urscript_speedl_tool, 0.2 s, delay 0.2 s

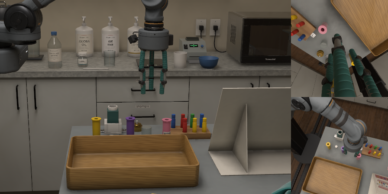R 27 418 1581, -1 100 -1, 7 0 -100, 56. Camera 629, 0 27 96, 100 -1 0

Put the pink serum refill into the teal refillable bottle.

speedl(in_tool([0.066, -0.039, 0.136, 0.00, 0.00, 0.00]), a=5)
rq_move(144)
